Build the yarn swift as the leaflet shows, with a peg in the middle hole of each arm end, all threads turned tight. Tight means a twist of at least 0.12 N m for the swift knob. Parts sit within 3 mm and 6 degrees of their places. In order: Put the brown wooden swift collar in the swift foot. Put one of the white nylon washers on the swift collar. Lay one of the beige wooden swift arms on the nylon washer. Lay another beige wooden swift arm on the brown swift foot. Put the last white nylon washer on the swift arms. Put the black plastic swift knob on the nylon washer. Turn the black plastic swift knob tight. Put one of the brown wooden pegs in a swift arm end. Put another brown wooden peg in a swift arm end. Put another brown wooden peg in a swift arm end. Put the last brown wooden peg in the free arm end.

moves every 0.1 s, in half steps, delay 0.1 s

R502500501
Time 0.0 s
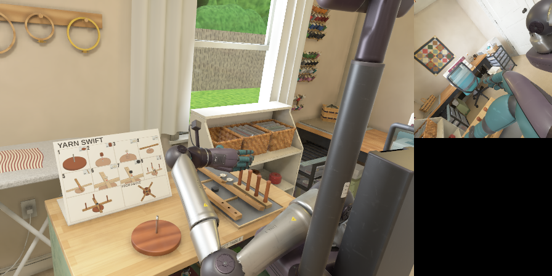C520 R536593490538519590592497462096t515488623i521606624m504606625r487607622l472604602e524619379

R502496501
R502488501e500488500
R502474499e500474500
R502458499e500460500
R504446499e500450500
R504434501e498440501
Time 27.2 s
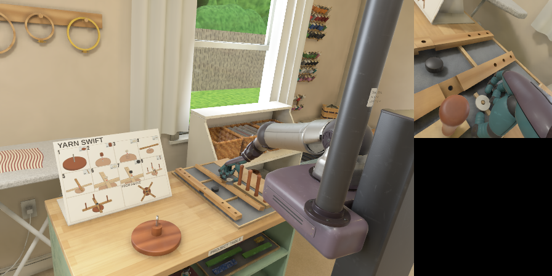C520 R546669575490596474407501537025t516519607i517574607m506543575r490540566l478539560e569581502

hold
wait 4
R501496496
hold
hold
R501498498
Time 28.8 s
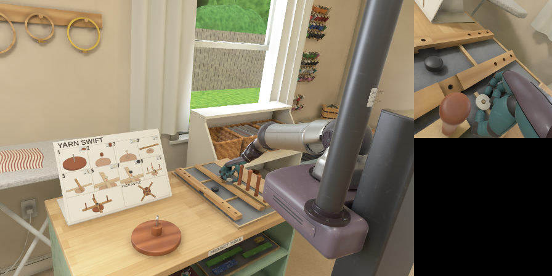C520 R546669575490596474407500537019t517523607i517569608m506543575r490540566l478539560e569581502

Rt500503500i500495500
Rt500504500i500497500
Rt500500499i500498499l500500499
Rt500502499i501496498m500500497r500500498l501500498
Rr500500497l501500497
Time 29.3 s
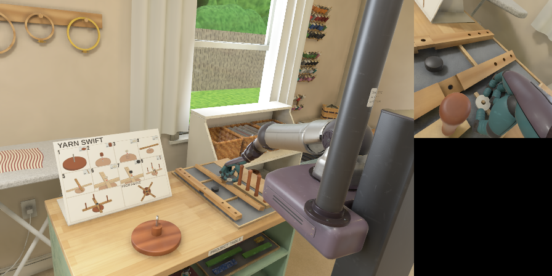C520 R546669575490596474407500537014t517525607i517565608m506543575r490540566l478539560e569581502

R501496496t501504499i501495498m500500497r500500497
R501486498m500500497r500500497l501500497
R501474498m500500497r500500497
R501454498m500500497r500500497l500500498
R501434498m500500497r500500497l500500498
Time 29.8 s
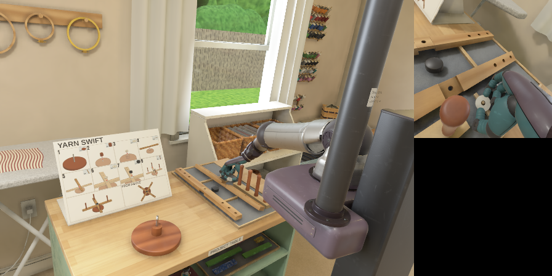C520 R546667575490596474407500537012t518527607i518564607m506543569r490540562l479539556e568580502

R499406498
R501384496t499503498m500500497r500501498l500501499
R498368491e439426486
R490364481500502500500
R474378456500508500500m500501499r499501499l500501499
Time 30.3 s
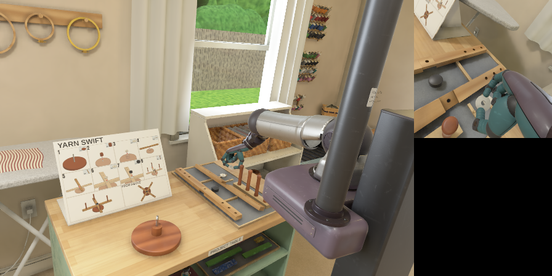C520 R546649574490596475407500537012t517527607i518564607m506544565r491541559l479540553e557568501

R457400429498516499500
R441440402498522499500
R431476385498524499500
R427502376498526499500e386472383
R426514373498526499500
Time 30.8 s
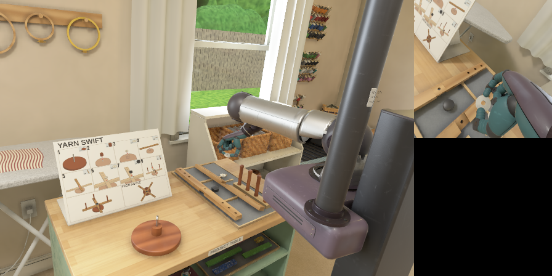C520 R537631561487596476412500547012t517527607i518564607m506544564r490541558l478541552e535553487

R426516373500526500500
R427518376500528500500
R428518374500528500500e432474364
R427518376498528499500e443476363
R428518374498526499500e452478357
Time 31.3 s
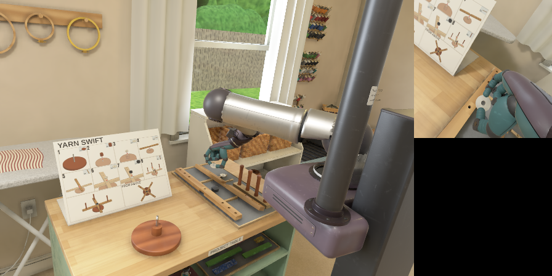C520 R521634536483596479423500563012t517527607i518564607m506544564r490541558l478541552e516547462

R427516376500526500500e462474352
R428518374500526500500e473472348
R427518376500528500500e485470349
R427518376500528500500e496472348
R427518376500528500500e507470353
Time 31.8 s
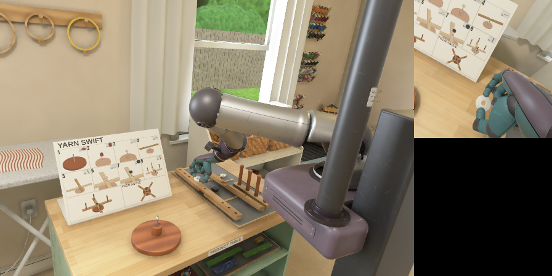C520 R505638510479596483436500577012t517527607i518564607m506544564r490541558l478541552e509542432

R428518374500526500500e516468358
R428518374501526498500e527468366
R428518378501526498500e532470378
R433516385500526500500t500503497i500496500r500501499e535474391
R446512407500522500500e530480417
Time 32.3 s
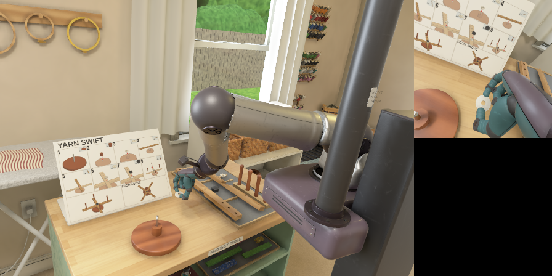C520 R489642486476596487452500588012t517527607i518564607m506544564r490541558l478541552e512536403

R460508430500516500500e524484440
R476506457e515490467
R488502476500504500500
hold
hold
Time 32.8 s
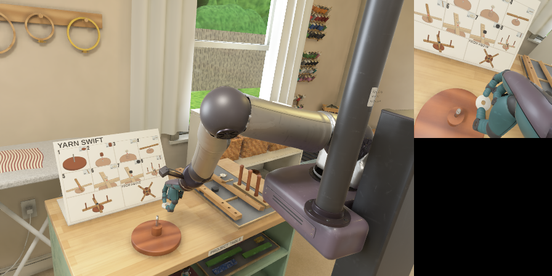C520 R480644472475596490462500592012t517528607i517565609m506544564r490542557l478541552e516533391

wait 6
R504500501
hold
hold
R502498501
hold
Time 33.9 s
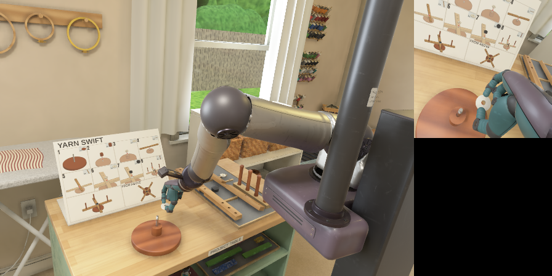C520 R480644472475596490462500592012t517528607i517565609m506544564r490542557l478541552e516533391

R499498498499502502500
R489500480493502504500
R477504461486500507500
R473506454481500508500
R476512457483500508500
R485514469488500505500
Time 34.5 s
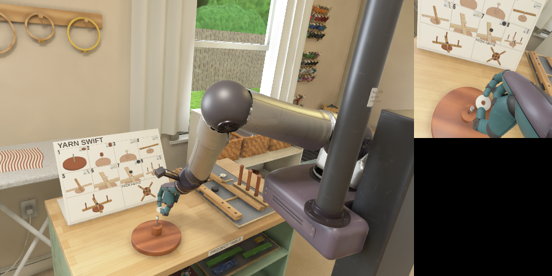C520 R476645466472594483462505592012t517528607i517565609m506544564r490542557l478541552e516530393

R492518483
R498518493
R501518498
R502512499
R504508501
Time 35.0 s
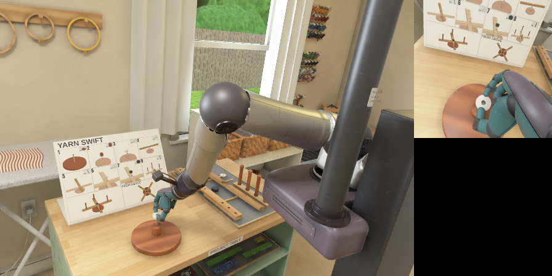C520 R474648463470593479462508592012t517528606i517565609m506544564r490542557l478541552e516531394

hold
hold
hold
R502520501t499502498i501494497e495528495
R502540501e494548492
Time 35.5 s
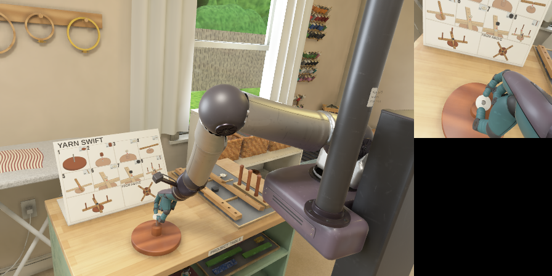C520 R475650463470593479462508592012t517528607i517565609m506544564r490542557l478541552e515533394

R502548501e492556492
R502542501i501496499e495548495
R503536505t499500502
Rt500503501i500498500
hold
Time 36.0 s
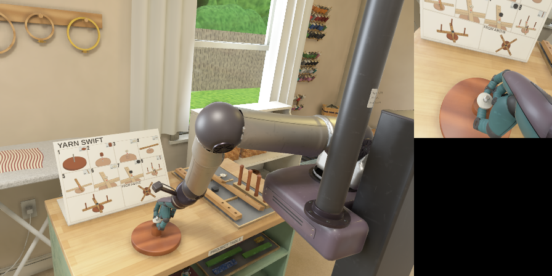C520 R475658463470593479462508592008t517529605i519560607m506545564r490542557l478541552e514541393

Rt501503501i500497501m500499510r500498509l501498507
R502498499t500504501i500497502
Rt500504500i500496501l500499506
Rt500504500i501495500
Rt500496499i499507499
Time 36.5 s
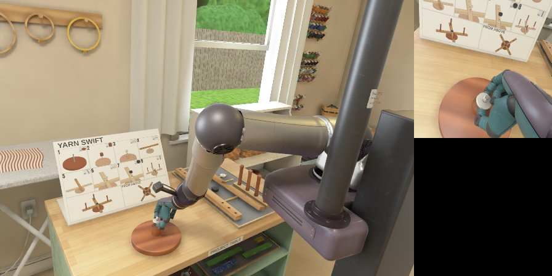C520 R475658463470593480462508592001t517534607i519556608m506543572r490540566l479539559e514542393

Rt499485499i497522498m500501503
Rt499482499i497525497
Rt499486499i498514499m500501504
Rt500497500i500501501
Rt500502500i500496501m500499500
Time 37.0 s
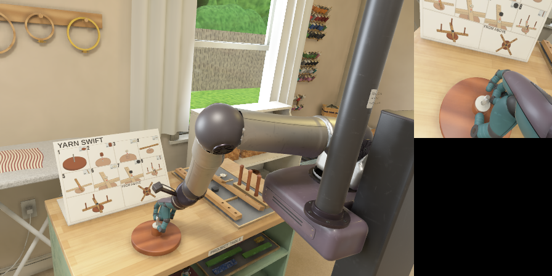C520 R475658463470593479462508592029t517517606i516579606m506544576r490540566l478539560e514542393

Ri500496501m500499499
hold
R502494501i500499500m500500499
R502476501
R502454501
R502432501
